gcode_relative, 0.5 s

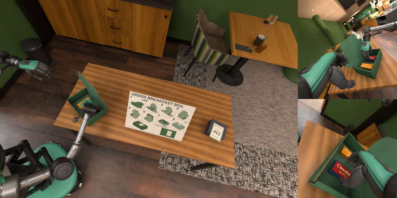R 611 -50 60, 14 -1 -99, -1 100 -1, 54, tips 15 12 125, 21 81 125, 4 82 126, -13 82 121, -28 84 109. L 521 229 241, 22 -38 -90, -68 59 -42, 60, tips 15 -9 125, 21 -84 126, 4 -84 125, -12 -84 122, -27 -87 109. Base. Camera 542 -604 1065, 39 29 -87, 71 -69 9

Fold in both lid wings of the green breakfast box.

T1 G91 G1 X-12.3 Y0.0 Z62.7 A0.0 B0.0 C0.0 S53.6
